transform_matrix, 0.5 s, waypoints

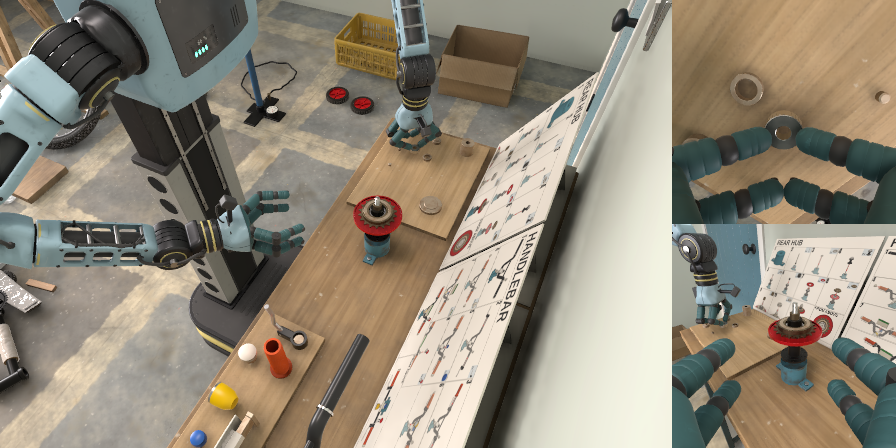R 314 -135 176, 63 75 -18, 77 -64 -1, 70, tips 19 -43 131, 19 43 131, -19 43 131, -19 -43 131. L 392 291 25, 0 0 -100, -74 -67 0, 14, tips 19 15 109, 19 -15 109, -19 -8 105, -19 8 105. Base. Camera 706 -572 905, -33 51 -80, 88 48 -7
right matrix: 0.117 0.766 0.632 0.314 0.130 -0.643 0.755 -0.135 0.985 -0.006 -0.175 0.176; gripper: 0.070; thumb: 0.019 -0.043 0.131; index: 0.019 0.043 0.131; middle: -0.019 0.043 0.131; ring: -0.019 -0.043 0.131
left matrix: 0.668 -0.744 0.004 0.392 -0.744 -0.668 0.003 0.291 0.001 -0.005 -1.000 0.025; gripper: 0.014; thumb: 0.019 0.015 0.109; index: 0.019 -0.015 0.109; middle: -0.019 -0.008 0.105; ring: -0.019 0.008 0.105
base: 0.000 0.000 0.000

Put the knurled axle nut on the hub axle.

right matrix: 0.118 0.764 0.634 0.314 0.128 -0.645 0.754 -0.136 0.985 -0.008 -0.173 0.176; middle: -0.019 0.044 0.131
left matrix: 0.999 -0.032 0.001 0.399 -0.032 -0.999 -0.002 0.200 0.001 0.002 -1.000 0.096; gripper: 0.000; thumb: 0.019 0.009 0.106; index: 0.019 -0.006 0.103; middle: -0.019 -0.006 0.104; ring: -0.019 0.006 0.105
